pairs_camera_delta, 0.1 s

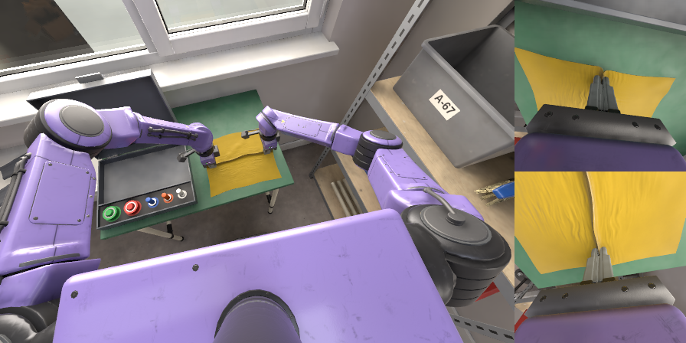R 42 -92 858, 0 40 91, -27 -88 39, 2. L -191 -29 830, 0 41 91, -27 -88 39, 2. Base. Head -11 66. Camera 763, 0 -41 -91

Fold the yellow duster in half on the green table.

R: position x=-2 y=-12 z=-9 rotation rx=+0.0 ry=+0.0 rz=-0.1 grip=-2 | L: position x=-3 y=-13 z=-9 rotation rx=+0.5 ry=+1.1 rz=-0.5 grip=-2
